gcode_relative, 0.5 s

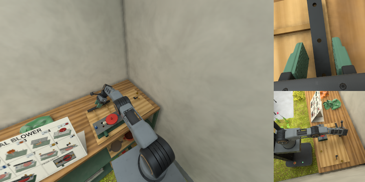R 680 171 49, -10 67 -73, 99 12 -2, 42. Base. Camera 13 125 737, 64 -37 -67, -50 -87 0

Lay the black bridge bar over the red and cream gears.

G91 G1 X-0.1 Y0.0 Z-2.4 A0.0 B0.0 C0.0 S1.9
